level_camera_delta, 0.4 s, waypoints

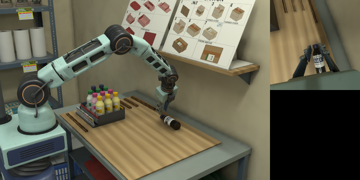R 143 639 1450, -5 86 51, 83 -25 49, 32. Base. Camera 726, 0 34 94, 100 1 0

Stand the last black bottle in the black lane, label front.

R503542513500501500510 B500500500
